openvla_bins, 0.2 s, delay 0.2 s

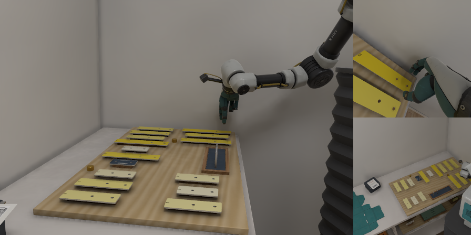R 189 5 1309, -3 98 21, 10 -21 97, 53, tips 15 13 124, 24 81 125, 6 81 125, -10 40 66, -21 39 60. Base. Camera 341, 2 -98 -20

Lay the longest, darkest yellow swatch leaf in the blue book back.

129 128 129 128 131 128 143 128 128 128 128 128 128 128 128 128 128 128 128 128 128 128 128 128 128
